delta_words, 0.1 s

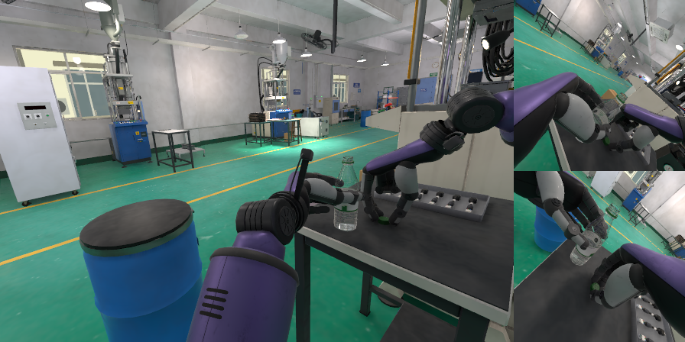R 365 332 630, 0 100 0, -63 0 78, 22, tips 26 56 218, 42 104 219, 11 104 219, -17 72 106, -37 70 96. L 237 244 618, 92 23 31, 32 1 -95, 56, tips 26 -40 217, 37 -122 219, 7 -122 219, -21 -121 213, -48 -120 191. Camera 1158, -2 27 96, 100 6 0

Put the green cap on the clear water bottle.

R left 1 up 4 away 1 tipaway 0 close 15t500506499i500498499m500497499r499502497l500500498 L right 0 close 15t499478495i500513497m500506498r500504499l500500500
